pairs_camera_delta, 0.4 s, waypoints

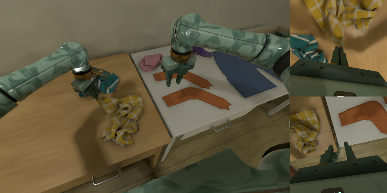R 117 -59 526, 0 61 79, 94 -26 20, 35. L -227 -7 573, 0 61 79, -37 73 -57, 2. Base. Head -20 52. Camera 1399, 0 -61 -79

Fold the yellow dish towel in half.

R: position x=+0 y=+0 z=+0 | L: position x=+0 y=-35 z=-71 rotation rx=-0.1 ry=-5.9 rz=-7.4 grip=+1 | base forward=+0 left=+0 turn_left=+0.0
